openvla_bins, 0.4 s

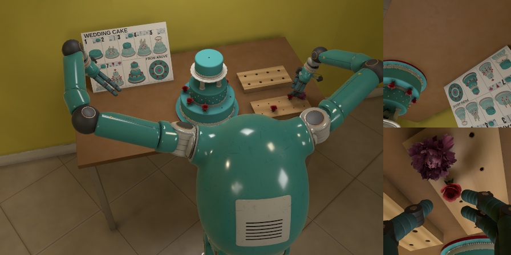R 491 -183 1861, -29 57 77, -17 76 -63, 35, tips 0 -27 146, 12 25 147, -12 25 147. L -373 -184 1583, 22 40 89, -79 -46 40, 126, tips 0 102 126, 12 -101 129, -12 -102 128. Base. Camera 2104, 0 -65 -76

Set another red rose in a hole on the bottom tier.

124 145 146 128 128 128 49 128 131 128 128 124 128 128 125 128 128 128 128 128 128 128 255 128 128 128 128 128 128 128 128 128 128 128 128
